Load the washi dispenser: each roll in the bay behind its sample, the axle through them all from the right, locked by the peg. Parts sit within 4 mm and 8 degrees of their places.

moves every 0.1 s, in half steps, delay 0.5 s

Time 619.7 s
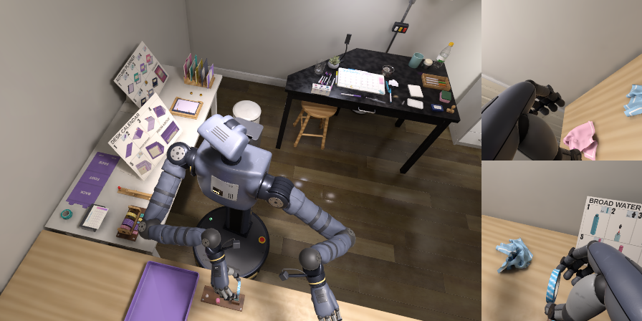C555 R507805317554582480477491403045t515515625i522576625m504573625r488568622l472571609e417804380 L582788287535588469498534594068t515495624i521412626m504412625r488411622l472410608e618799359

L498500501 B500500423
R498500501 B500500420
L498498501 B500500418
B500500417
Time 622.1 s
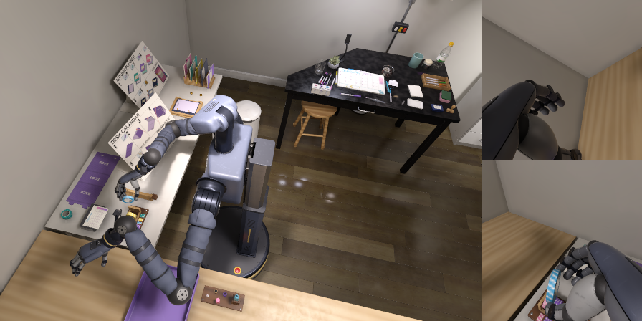C555 R390805415492582443400491501045t515515625i522576625m504573625r488568622l472571609e430804514 L375788335477588459591534523068t515495624i521412626m504412625r488411622l472410608e457798314

B500500471
B500500477
B500500483
R501500497 L502500496 B500500489
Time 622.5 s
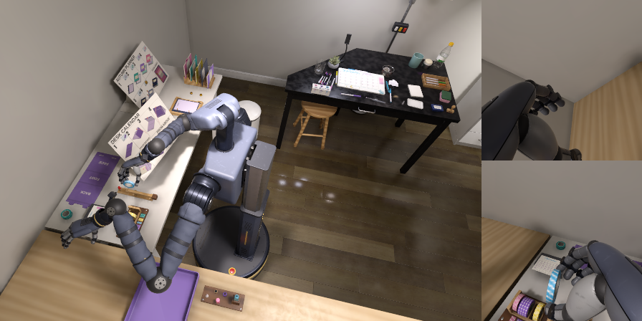C555 R387805435483582445402491518045t515515625i522576625m504573625r488568622l472571609e446804528 L360788360470588463594534507068t515495624i521412626m504412625r488411622l472410608e435798326

hold
hold
L500500500
hold
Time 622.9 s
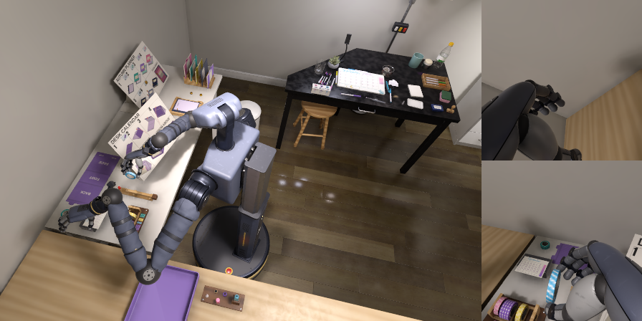C555 R387805444479582446404491525045t515515625i522576625m504573625r488568622l472571609e451804531 L354788371468588466594534500068t515495624i521412626m504412625r488411622l472410608e428798330

R501500502
hold
hold
hold
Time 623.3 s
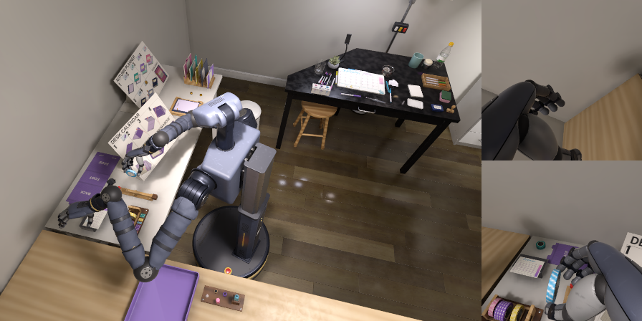C555 R387805446477582447404491527045t515515625i522576625m504573625r488568622l472571609e453804532 L353788373467588467594534498068t515495624i521412626m504412625r488411622l472410608e426799332

R496518483
R491538463
R486558445499502498500
R482570435e487512454
R481580429501502497500e477486460
R481582429501502497500e470468460
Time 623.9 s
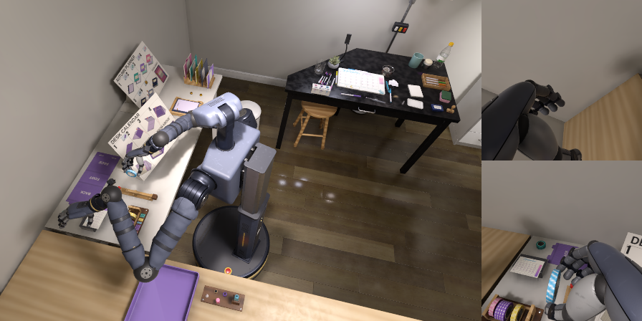C555 R388805446478582447404491527045t515515625i522576625m504573625r488568622l472571609e453804532 L353788373467588467594534498068t515495624i521412626m504412625r488411622l472410608e426799332

R482584431499502498500e476482451
R482582435499502498500e488508441
R484576446499502498500e498524442
R488566455e509536447
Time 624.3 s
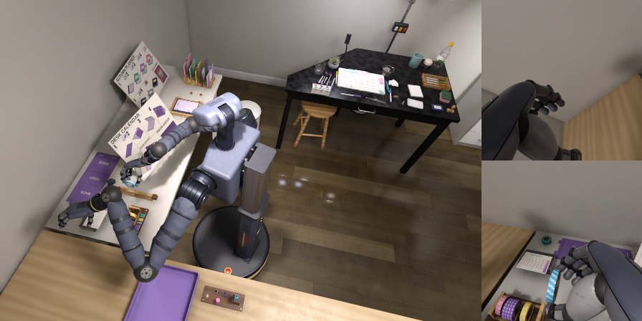C555 R385817436478582447404493528045t515515625i522576625m504573625r488568622l472571609e451808524 L353788373467588466594534498068t515495624i521412626m504412625r488411622l472410608e426799332

R493554471
R496540483500502500500
R498522494
R501508497
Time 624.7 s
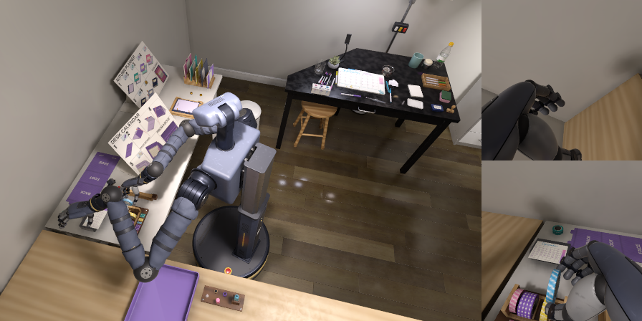C555 R381835421479582447404494529045t515515625i522576625m504573625r488568622l472571609e447805513 L353788373467588466594534498068t515495624i521412626m504412625r488411622l472410608e426799332

hold
hold
hold
Rm500509500r500509500l500508500
